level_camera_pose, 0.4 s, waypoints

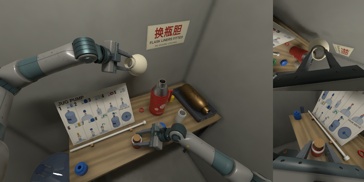R 3 694 283, -74 66 15, 21 0 98, 59. L -41 332 542, 52 57 63, 11 -78 61, 56. Base. Camera 765, 0 71 70, 100 0 0
R501674321426566515521500598059 L490583385552557563511422561056 B500500500

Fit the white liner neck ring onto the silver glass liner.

R503637325428565523531500595053 L490583385552557564511422561047
